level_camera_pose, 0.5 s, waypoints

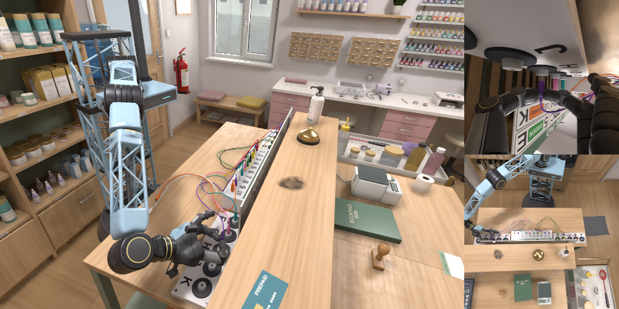R -5 619 502, 74 44 51, -57 0 82, 4, tips 0 -15 158, 30 96 176, 0 12 160, -30 94 176. Camera 682, 2 52 85, 100 -4 0
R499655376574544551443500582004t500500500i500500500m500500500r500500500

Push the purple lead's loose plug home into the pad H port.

R498656375574544551443500582000t500508496i500499500m500487493r500501500
